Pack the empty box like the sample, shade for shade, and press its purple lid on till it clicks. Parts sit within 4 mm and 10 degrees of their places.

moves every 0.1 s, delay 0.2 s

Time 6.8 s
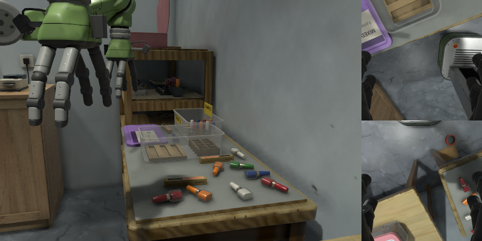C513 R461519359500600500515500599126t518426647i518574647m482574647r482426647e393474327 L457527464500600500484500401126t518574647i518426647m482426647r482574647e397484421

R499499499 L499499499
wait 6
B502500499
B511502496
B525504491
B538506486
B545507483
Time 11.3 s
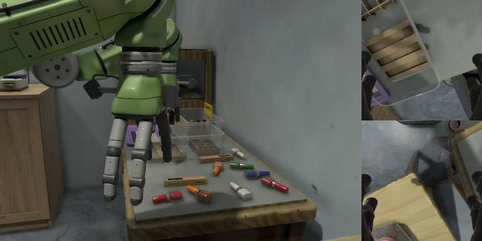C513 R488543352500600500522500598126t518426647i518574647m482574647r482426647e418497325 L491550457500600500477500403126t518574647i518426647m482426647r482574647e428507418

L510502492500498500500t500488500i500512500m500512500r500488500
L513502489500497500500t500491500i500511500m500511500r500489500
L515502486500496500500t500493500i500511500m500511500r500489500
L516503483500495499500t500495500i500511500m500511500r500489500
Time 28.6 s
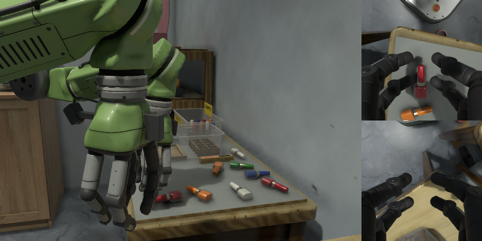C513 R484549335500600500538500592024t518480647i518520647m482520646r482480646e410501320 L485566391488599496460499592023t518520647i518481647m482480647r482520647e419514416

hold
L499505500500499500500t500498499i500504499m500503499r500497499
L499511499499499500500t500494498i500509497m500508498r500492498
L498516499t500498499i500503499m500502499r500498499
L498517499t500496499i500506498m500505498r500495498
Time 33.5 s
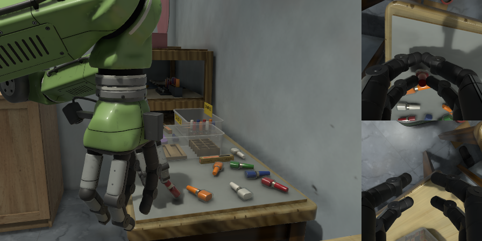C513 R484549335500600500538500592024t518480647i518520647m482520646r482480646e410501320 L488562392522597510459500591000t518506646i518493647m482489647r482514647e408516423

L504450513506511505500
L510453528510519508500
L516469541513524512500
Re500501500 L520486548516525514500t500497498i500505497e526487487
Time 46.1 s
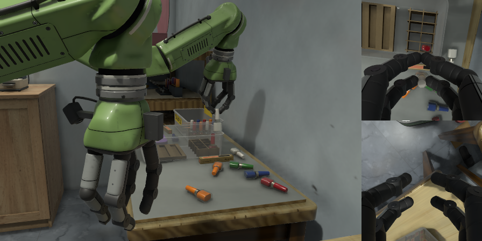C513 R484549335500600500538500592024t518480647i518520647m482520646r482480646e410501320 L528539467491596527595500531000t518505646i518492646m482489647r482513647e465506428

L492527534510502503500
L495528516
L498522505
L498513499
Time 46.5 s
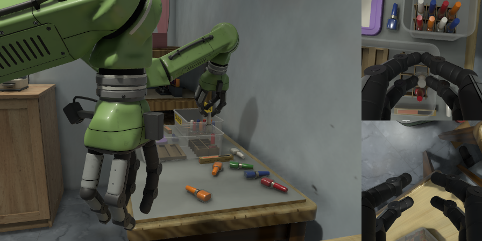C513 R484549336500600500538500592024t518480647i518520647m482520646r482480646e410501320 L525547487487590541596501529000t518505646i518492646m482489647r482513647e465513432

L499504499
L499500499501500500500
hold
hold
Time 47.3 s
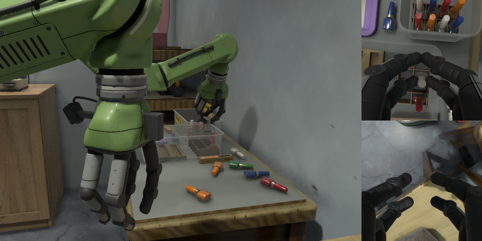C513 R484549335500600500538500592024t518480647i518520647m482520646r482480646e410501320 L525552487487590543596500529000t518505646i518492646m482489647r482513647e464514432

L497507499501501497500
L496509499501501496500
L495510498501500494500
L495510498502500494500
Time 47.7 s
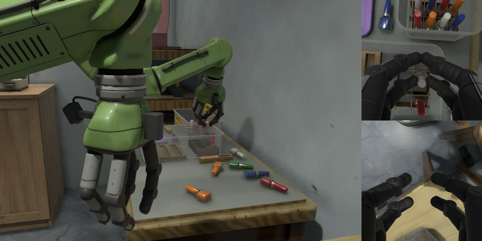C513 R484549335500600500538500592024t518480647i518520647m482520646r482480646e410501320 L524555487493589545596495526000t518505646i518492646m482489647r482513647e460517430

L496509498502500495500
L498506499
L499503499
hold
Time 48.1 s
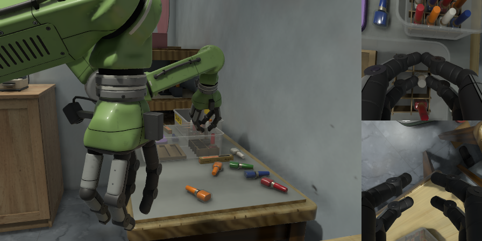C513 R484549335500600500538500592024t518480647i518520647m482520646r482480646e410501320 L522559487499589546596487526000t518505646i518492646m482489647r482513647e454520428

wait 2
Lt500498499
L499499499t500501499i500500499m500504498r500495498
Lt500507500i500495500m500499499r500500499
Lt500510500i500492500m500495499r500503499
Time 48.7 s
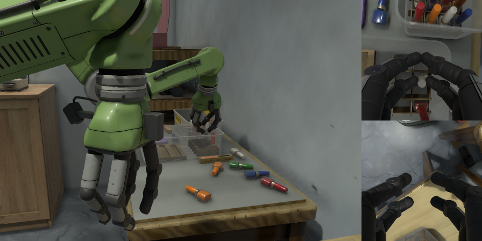C513 R484549335500600500538500592024t518480647i518520647m482520646r482480646e410501320 L523560487499589546596487526000t518505646i518492646m482489647r482513647e454520428

L499498500t500509501i500492501m500495500r500504500
L498497500r500504500
hold
Lr500501500
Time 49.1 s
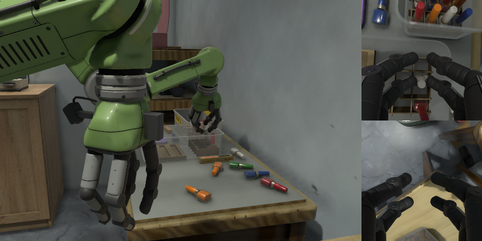C513 R484549335500600500538500592024t518480647i518520647m482520646r482480646e410501320 L523560487499589546596487526012t518515646i518486646m482485646r482515646e454520428

hold
Lr500499500
hold
L499497498t500503500i500496500m500497500r500502500
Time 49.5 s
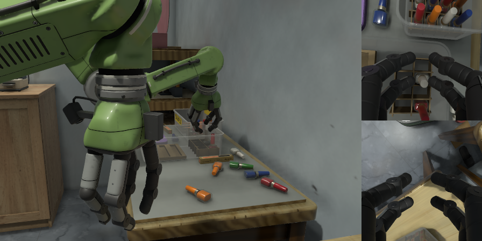C513 R484549335500600500538500592024t518480647i518520647m482520646r482480646e410501320 L522560487499589546596487526016t518516647i518484647m482483647r482517647e454520428

L498488497499499500500t500504500r500503500
L496481491m500497500
L493480477498497500500
L491484462496495500500
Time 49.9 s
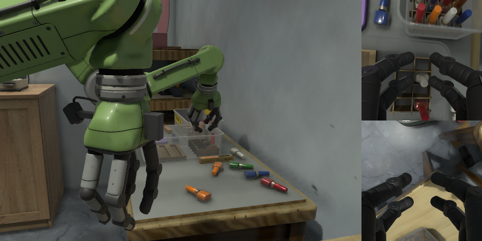C513 R484549335500600500538500592024t518480647i518520647m482520646r482480646e410501320 L522558486499589546596487526021t518519647i518482647m482482647r482518647e454520428

L490490449494492500500
L490496441492490500500
L490499439491488500500
L490500438490488499500
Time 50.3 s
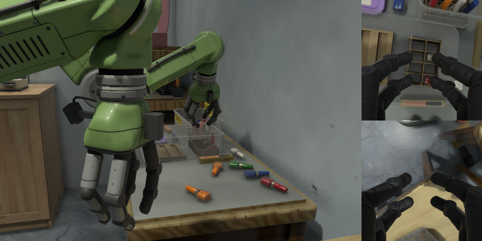C513 R484549335500600500538500592024t518480647i518520647m482520646r482480646e410501320 L519552472497591541594488533024t518520647i518480647m482480647r482520647e452520424

L490501438490487499500
L489501438490487499500
L489501438490487498500
L489502438490488498500
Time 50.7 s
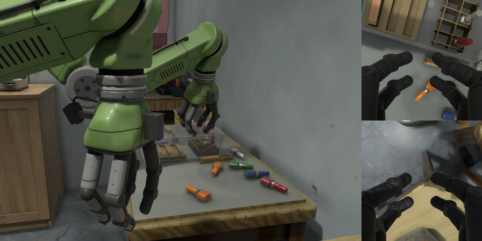C513 R484549335500600500538500592024t518480647i518520647m482520646r482480646e410501320 L514552447492595529587492549024t518520647i518480647m482480647r482520647e447518418

L489506438491489498500
L489512442492490498500
L491522457494492498500
L494528474495495499500
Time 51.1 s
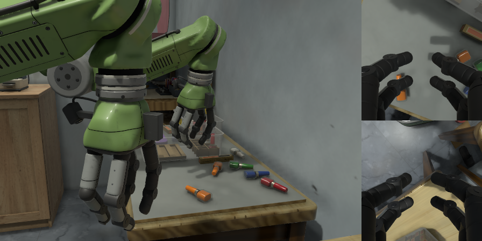C513 R484549335500600500538500592024t518480647i518520647m482520646r482480646e410501320 L509553421491598516577497564024t518520647i518480647m482480647r482520647e440511414

L497527488497497499500
L499520496
L499511500
hold
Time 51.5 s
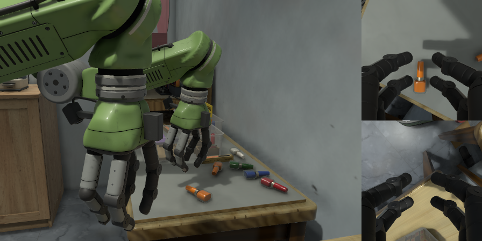C513 R484549335500600500538500592024t518480647i518520647m482520646r482480646e410501320 L506563409491599509571500570024t518520647i518480647m482480647r482520647e436515413

hold
hold
L498505500500501500500t500499500i500501500m500501500r500499500
L497511501t500495498i500506498m500506498r500494498
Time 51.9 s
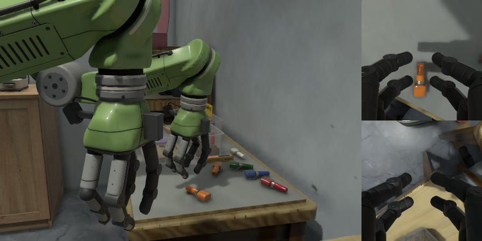C513 R484549335500600500538500592024t518480647i518520647m482520646r482480646e410501320 L506566409492599509571500570024t518520647i518480647m482480647r482520647e436517413

L496516501500501500500t500498500i500502500m500502500r500498500
L497517501500501500500t500497499i500504499m500504499r500495499
L497516500t500501501i500499501m500499501r500501501
L498514500
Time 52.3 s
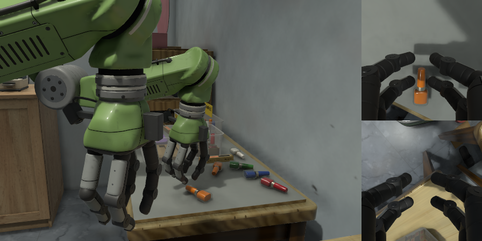C513 R484549335500600500538500592024t518480647i518520647m482520646r482480646e410501320 L505571409491599509572500569018t518517646i518483646m482483646r482517646e435518413

L499510500
L499506500
hold
hold
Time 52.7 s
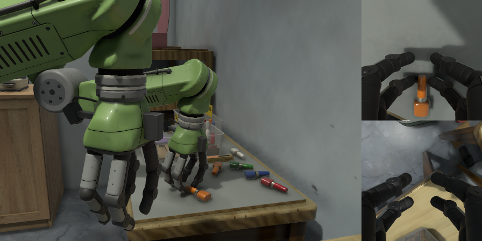C513 R484549335500600500538500592024t518480647i518520647m482520646r482480646e410501320 L505576409491599509572500569019t518518647i518483647m482483647r482517647e434520413

L499500500t500497500i500503500m500503500r500497500
L499499500t500495500i500505500m500505500r500495500
Lt500495500i500505500
Lt500495500i500505500m500506500r500494500
Lt500495500i500505500m500505500r500494500
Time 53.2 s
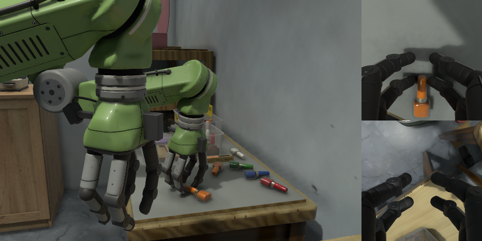C513 R484549335500600500538500592024t518480647i518520647m482520646r482480646e410501320 L505576409492599509572500569015t518516647i518485647m482484647r482516647e433520413

Lt500495500i500505500m500500499r500499500
L499500500t500495500i500505500m500500499
Lt500495500i500505500r500500499
Lt500500499i500501499m500505499r500495498
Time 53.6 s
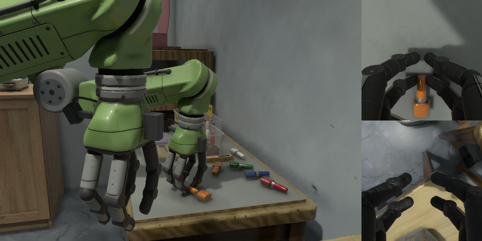C513 R484549335500600500538500592024t518480647i518520647m482520646r482480646e410501320 L505576409492599509572500569003t518509647i518490647m482487648r482513648e433520413

Lm500505499
L500497500t500501499r500495499
L500494500499500500500
L500490499498500499500
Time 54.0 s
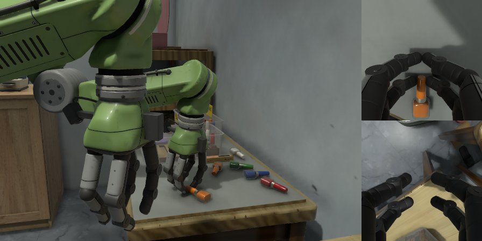C513 R484549335500600500538500592024t518480647i518520647m482520646r482480646e410501320 L505576409492599509572500569000t518508646i518493646m482487647r482513647e433520413

L500488498497500497500
L501485498496500495500
L503484497494500493500
L503485497493500492500
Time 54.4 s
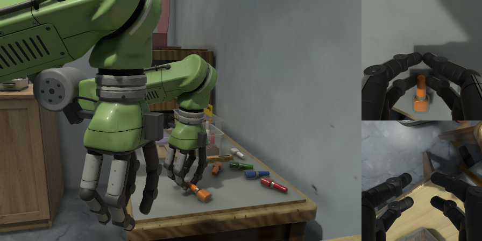C513 R484549335500600500538500592024t518480647i518520647m482520646r482480646e410501320 L505573409493600506573501569000t518508646i518493646m482487647r482512647e433520414

L504487496492500492500
L504490496493500493500
L504493496494500494500
L501496497
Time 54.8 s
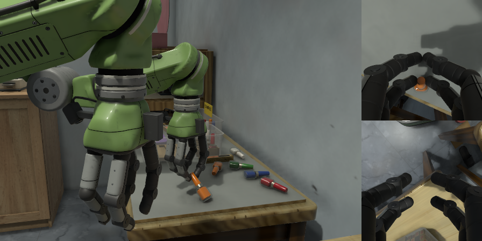C513 R484549335500600500538500592024t518480647i518520647m482520646r482480646e410501320 L507566407505600495572500569000t518508646i518493646m482487647r482512647e428519414

L500498499
hold
hold
hold
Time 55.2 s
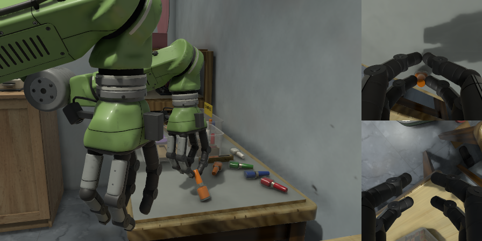C513 R484549335500600500538500592024t518480647i518520647m482520646r482480646e410501320 L508565406508599491573500569000t518508646i518493646m482487647r482512647e428520415

hold
L499500500
L499501500
hold
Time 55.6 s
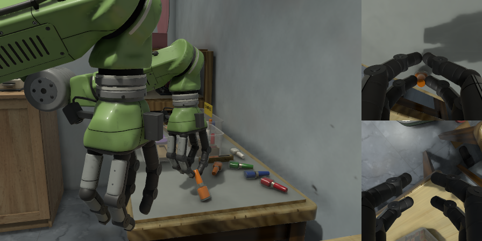C513 R484549335500600500538500592024t518480647i518520647m482520646r482480646e410501320 L508565406508599491573500569000t518508646i518493646m482487647r482512647e428520415

hold
hold
L499499500t500497499i500505498m500508497r500491497
L499497500t500493497i500510496m500513495r500486494
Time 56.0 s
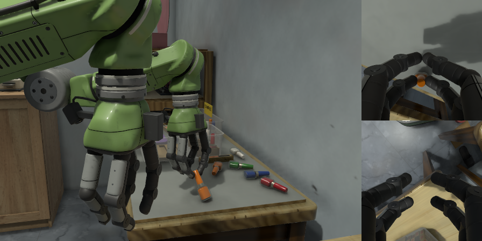C513 R484549335500600500538500592024t518480647i518520647m482520646r482480646e410501320 L508566406508599491573500569000t518508646i518493646m482487647r482512647e428520415

L499488500t500492497i500512495m500516494r500484493
L499477500t500495498i500507497m500512495r500489495
L499464500t500499499i500502499m500507497r500493497
L500456501i500501499
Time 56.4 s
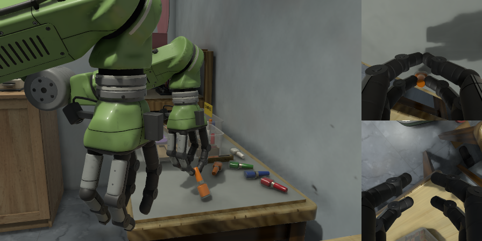C513 R484549335500600500538500592024t518480647i518520647m482520646r482480646e410501320 L508563406508599491573500569000t518506646i518495645m482488647r482511647e428519415

L502451511501502502500t500499499
L505454525503504504500
L509470543506507506500m500507498
L512487556509510508500
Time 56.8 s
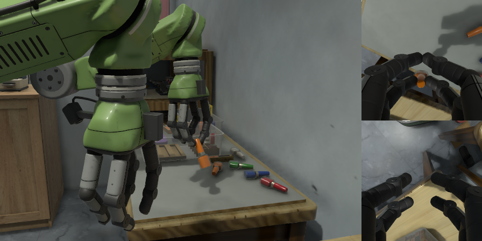C513 R484549335500600500538500592024t518480647i518520647m482520646r482480646e410501320 L509544409507599492574500568000t518507645i518494645m482487647r482511647e432513415

L513496563512513509500
L513497564514514510500r500493498
L513497564516515510500i500503499
L513497563517515509500
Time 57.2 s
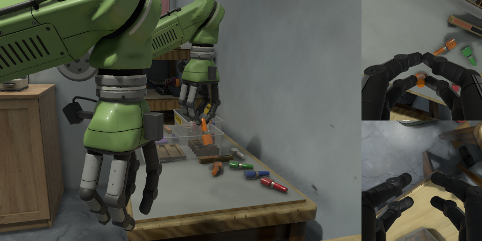C513 R484549335500600500538500592024t518480647i518520647m482520646r482480646e410501320 L515539436494600508584501554000t518507645i518494645m482487647r482511647e447501419

L513497563517515507500
L513497563516514506500r500493497
L513500562515513505500
L512505559513511504500
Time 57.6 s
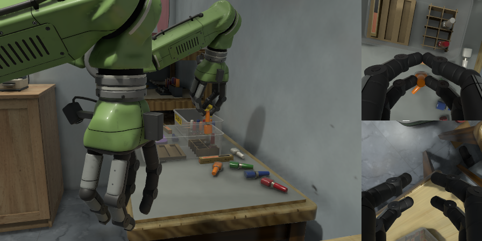C513 R484549335500600500538500592024t518480647i518520647m482520646r482480646e410501320 L521538459487595529593501537000t518507646i518494645m482487647r482512647e457503423

L507518541509507502500
L503529521
L500530506
L499522501
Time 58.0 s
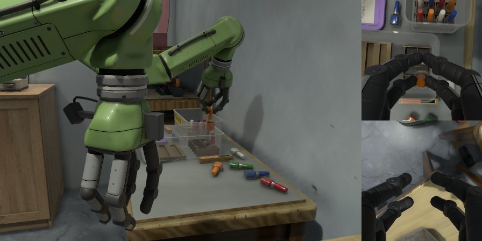C513 R484549336500600500538500592024t518480647i518520647m482520646r482480646e410501320 L526545480487589543597502526000t518507646i518494645m482487647r482511647e465512429

L499512499
L499504499501501499500
hold
hold
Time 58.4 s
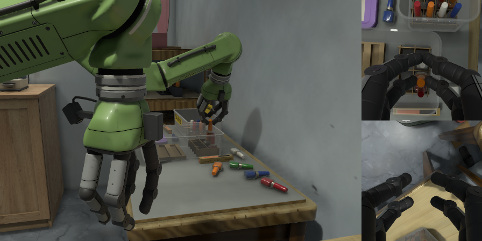C513 R484549335500600500538500592024t518480647i518520647m482520646r482480646e410501320 L526551481488589544597501526000t518507646i518494645m482487647r482511647e463514429

hold
hold
L500498498
hold
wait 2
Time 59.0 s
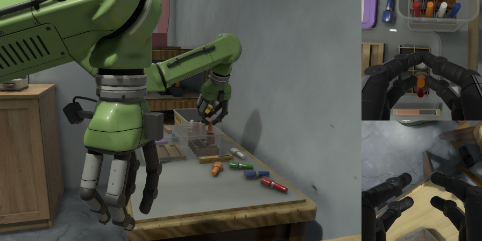C513 R484549335500600500538500592024t518480647i518520647m482520646r482480646e410501320 L526551481488589545597500525000t518507646i518494645m482487647r482511647e463514428

hold
L497502499
L496506499500499499500
L496508499500499498500
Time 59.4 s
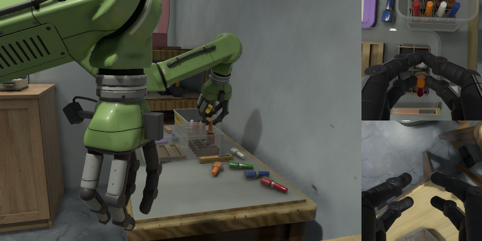C513 R484549335500600500538500592024t518480647i518520647m482520646r482480646e410501320 L527551481488589545597500525000t518507646i518494645m482487647r482511647e463514428

L497507499500500497500
L496508499501500496500
L495510498502500495500
L495509498502500495500
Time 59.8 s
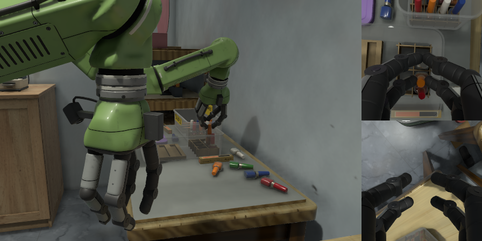C513 R484549335500600500538500592024t518480647i518520647m482520646r482480646e410501320 L526555481491589544597497526000t518507646i518494645m482487647r482511647e461515428

L496507498501500495500
L497504499501500497500
L499503499
hold
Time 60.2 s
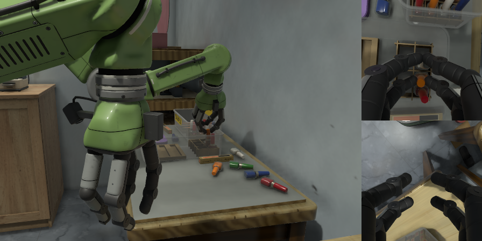C513 R484549335500600500538500592024t518480647i518520647m482520646r482480646e410501320 L524559480497589546596490526000t518507646i518494645m482487647r482511647e456518426

hold
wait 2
L499499500t500501500i500499500m500505498r500496498
Lt500506501i500494501m500500499r500501499
L499499499t500508501i500490501m500497499r500504499
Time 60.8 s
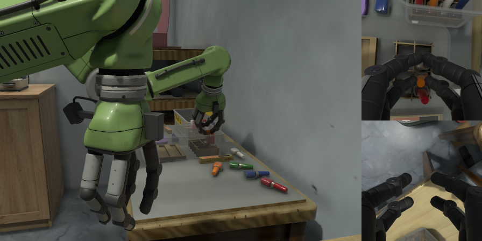C513 R484549335500600500538500592024t518480647i518520647m482520646r482480646e410501320 L524559480497589546596490526000t518507646i518494645m482487647r482511647e455519426

L499498499t500508500i500491501m500496499r500505499
L498497499t500504500m500496500r500504500
Lm500498500
hold
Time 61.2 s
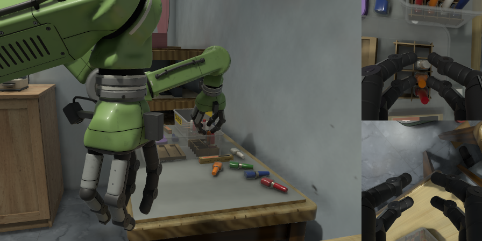C513 R484549335500600500538500592024t518480647i518520647m482520646r482480646e410501320 L524559480497589546596490526014t518516646i518485646m482485646r482515646e455519426

Lr500499500
hold
L499497499t500504500i500496500m500497500r500503500
L498488499
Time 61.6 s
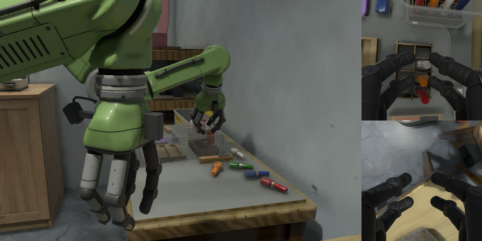C513 R484549335500600500538500592024t518480647i518520647m482520646r482480646e410501320 L524559480497589546596490526016t518516646i518484646m482483646r482517646e455519426

L497477498500499500500m500497500
L497466492499492500500
L500462485498483500500
L509470475497471499500
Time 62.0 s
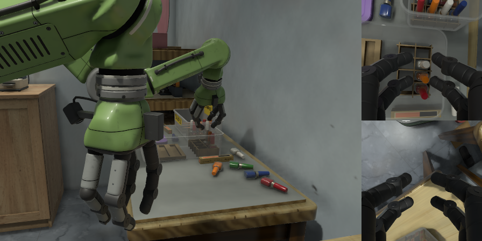C513 R484549335500600500538500592024t518480647i518520647m482520646r482480646e410501320 L523553480496589546596490527024t518520646i518480647m482481646r482520647e455518426

L516483467496462499500
R500500499 L520492464496458499500
L519497465496458498500
L517499467497457497500
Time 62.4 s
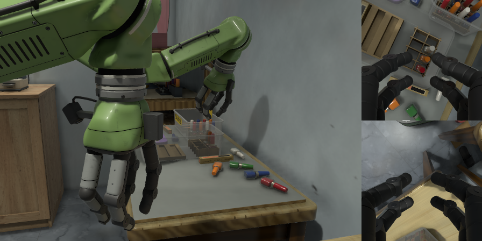C513 R484549335500600500538500592024t518480647i518520647m482520646r482480646e410501320 L527543468479591537575491565024t518520646i518480647m482480646r482520647e466509427

L515499469497457496500
L515499469497458496500
L515499469498458495500
L516499470499457495500
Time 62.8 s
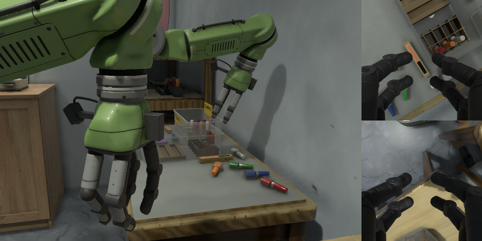C513 R484549335500600500538500592024t518480647i518520647m482520646r482480646e410501320 L535543452466593513517493598024t518520646i518480647m482480646r482520647e480487428

L516500470499457495500
L516500471500458495500
L516500471501458495500e501497498
L518499471501458496500e499503496
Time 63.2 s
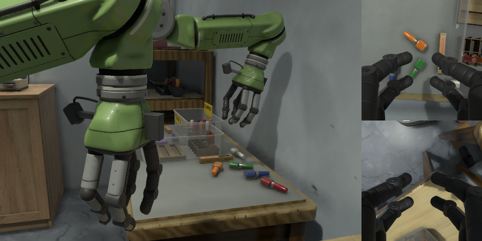C513 R484549335500600500538500592024t518480647i518520647m482520646r482480646e410501320 L541543441470595494464494593024t518520646i518480647m482480646r482520647e484480428

L518499471502458496500e497505494
L519499471503458496500e496504491
L520499471503458496500e496503489
L521500471503458497500e498504488
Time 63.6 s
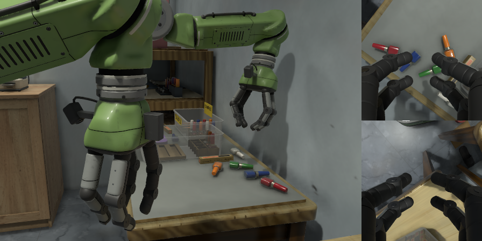C513 R484549335500600500538500592024t518480647i518520647m482520646r482480646e410501320 L548543428483597482417495556024t518520646i518480647m482480646r482520647e483479426

Re501499500 L523500470504458498500e501508486
L524501469504458498500
L525503469504458499500
L524516471504458500500
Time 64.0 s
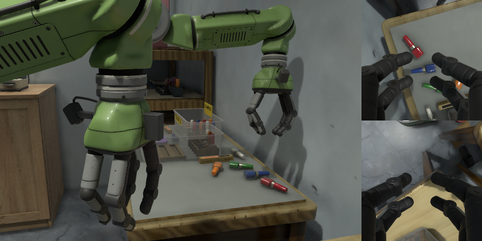C513 R484549335500600500538500592024t518480647i518520647m482520646r482480646e410501320 L558544416497598482400497498024t518520646i518480647m482480646r482520647e482481421

L521530476504461500500
L512540485503474499500
L504541494502488499500
L500535499
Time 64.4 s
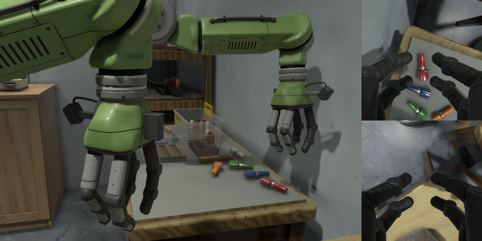C513 R484549335500600500538500592024t518480647i518520647m482520646r482480646e410501320 L568552404506599489417499445024t518520646i518480647m482480646r482520647e486481414

L499524500
L498512500500500499500
hold
hold
